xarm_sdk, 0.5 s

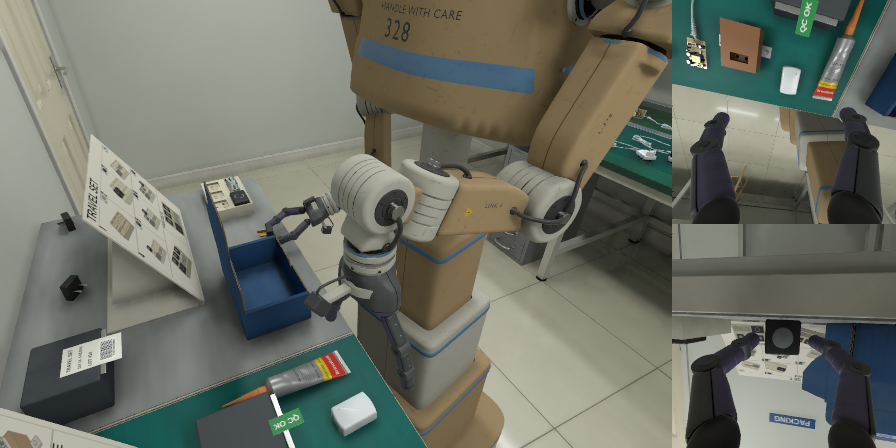R 241 -317 877, 86 -38 -34, 41 91 0, 57, tips 0 -37 146, 0 37 146. L 406 193 1037, 0 0 -100, 0 -100 0, 126, tips 0 75 146, 0 -74 147. Base. Camera 666 447 1480, -53 -64 -56, -76 65 -1
right.set_servo_cartesian([240.9, -317.3, 876.8, -179.6, 69.9, 156.3])
right.set_gripper_position(387)
right.move_thumb(0.0, -37.1, 145.9)
right.move_index(0.0, 36.9, 146.3)
left.set_servo_cartesian([406.3, 193.1, 1036.7, -180.0, 0.1, 0.0])
left.set_gripper_position(850)
left.move_thumb(0.0, 74.6, 146.0)
left.move_index(0.0, -74.1, 146.5)
base.move(0.0, 0.0, 0.0)

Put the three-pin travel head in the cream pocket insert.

right.set_servo_cartesian([240.8, -317.3, 876.9, -179.5, 69.9, 156.3])
right.set_gripper_position(263)
right.move_thumb(0.0, -27.2, 146.0)
right.move_index(0.0, 27.5, 146.4)
left.set_servo_cartesian([406.6, 193.2, 1036.7, -180.0, 0.1, 0.0])
base.move(0.1, 0.0, 0.0)
